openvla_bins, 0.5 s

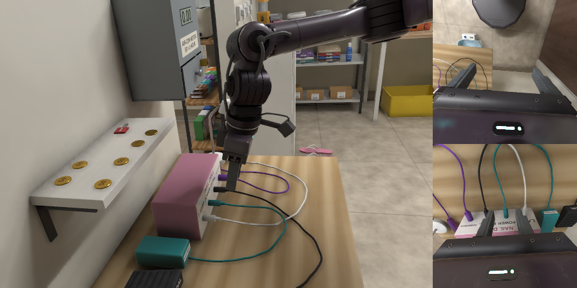R 37 74 713, -11 87 48, -22 44 -87, 40. L 235 -6 251, 10 90 43, -21 44 -87, 110. Base. Camera 489, -10 -90 -44

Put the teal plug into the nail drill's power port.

160 102 107 128 128 128 94 128 128 128 128 128 128 255 128 128 128
